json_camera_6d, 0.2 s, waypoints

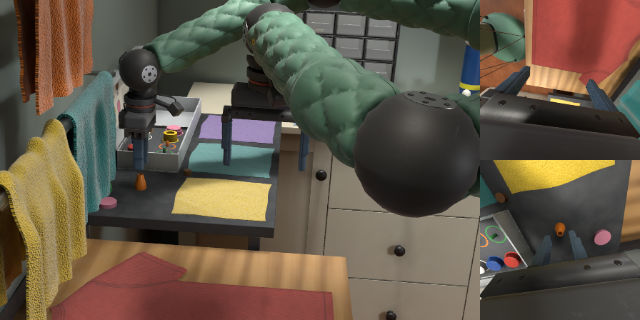R -220 2 1725, -4 93 36, -10 36 -93, 34. L 40 -1 1256, -4 93 37, -99 -7 8, 110. Base. Camera 708, 4 -93 -37
{"right": {"position": [-0.220, 0.002, 1.725], "rotation": [0.994, 0.071, -0.078, -0.099, 0.359, -0.928], "gripper": 0.034}, "left": {"position": [0.040, -0.001, 1.256], "rotation": [-0.101, 0.362, -0.927, -0.994, -0.072, 0.080], "gripper": 0.110}, "base": [0.000, 0.000, 0.000]}

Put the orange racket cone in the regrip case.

{"right": {"position": [-0.220, 0.012, 1.729], "rotation": [0.994, 0.072, -0.078, -0.098, 0.355, -0.930], "gripper": 0.034}, "left": {"position": [0.040, -0.001, 1.256], "rotation": [-0.101, 0.360, -0.927, -0.994, -0.072, 0.080], "gripper": 0.110}, "base": [0.000, 0.000, 0.000]}
